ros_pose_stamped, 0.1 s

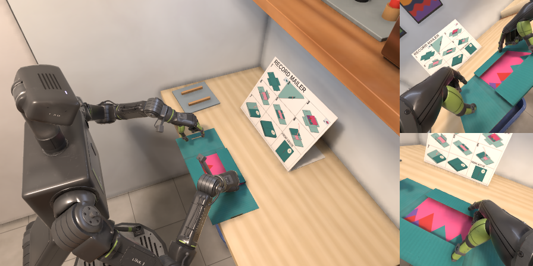R 525 -52 28, -3 37 -93, 100 8 0, 79, tips 15 -19 120, 17 107 123, 6 43 74, -10 40 66, -22 39 60. L 482 171 77, 25 -15 -96, -92 26 -29, 37, tips 15 -11 125, 15 -83 126, 6 -44 75, -10 -40 66, -22 -39 60. Base. Camera 226 -638 1062, 22 63 -75, 94 -34 -1
right_pose: {position: {x: 0.5246, y: -0.0516, z: 0.0282}, orientation: {x: -0.666, y: -0.721, z: -0.130, w: 0.139}}
right_gripper: {position: 0.0792}
right_thumb: {thumb_x: 0.0150, thumb_y: -0.0189, thumb_z: 0.1202}
right_index: {index_x: 0.0169, index_y: 0.1073, index_z: 0.1226}
right_middle: {middle_x: 0.0063, middle_y: 0.0433, middle_z: 0.0743}
right_ring: {ring_x: -0.0097, ring_y: 0.0401, ring_z: 0.0662}
right_little: {little_x: -0.0216, little_y: 0.0391, little_z: 0.0596}
left_pose: {position: {x: 0.4824, y: 0.1714, z: 0.0769}, orientation: {x: -0.594, y: 0.791, z: -0.137, w: 0.058}}
left_gripper: {position: 0.0367}
left_thumb: {thumb_x: 0.0147, thumb_y: -0.0114, thumb_z: 0.1248}
left_index: {index_x: 0.0149, index_y: -0.0826, index_z: 0.1257}
left_middle: {middle_x: 0.0063, middle_y: -0.0436, middle_z: 0.0747}
left_ring: {ring_x: -0.0099, ring_y: -0.0403, ring_z: 0.0665}
left_little: {little_x: -0.0216, little_y: -0.0391, little_z: 0.0599}
base: {forward: 0.0000, left: 0.0000, turn_left: 0.000}

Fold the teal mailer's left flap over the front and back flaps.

right_pose: {position: {x: 0.5248, y: -0.0513, z: 0.0220}, orientation: {x: -0.666, y: -0.722, z: -0.130, w: 0.139}}
right_gripper: {position: 0.0785}
right_thumb: {thumb_x: 0.0149, thumb_y: -0.0178, thumb_z: 0.1212}
right_index: {index_x: 0.0167, index_y: 0.1072, index_z: 0.1226}
right_middle: {middle_x: 0.0063, middle_y: 0.0433, middle_z: 0.0744}
right_ring: {ring_x: -0.0098, ring_y: 0.0401, ring_z: 0.0663}
right_little: {little_x: -0.0214, little_y: 0.0392, little_z: 0.0596}
left_pose: {position: {x: 0.4473, y: 0.1973, z: 0.0650}, orientation: {x: -0.575, y: 0.790, z: -0.182, w: 0.109}}
left_gripper: {position: 0.0368}
left_thumb: {thumb_x: 0.0155, thumb_y: -0.0111, thumb_z: 0.1249}
left_index: {index_x: 0.0149, index_y: -0.0825, index_z: 0.1257}
left_middle: {middle_x: 0.0063, middle_y: -0.0436, middle_z: 0.0748}
left_ring: {ring_x: -0.0100, ring_y: -0.0403, ring_z: 0.0665}
left_little: {little_x: -0.0214, little_y: -0.0391, little_z: 0.0600}
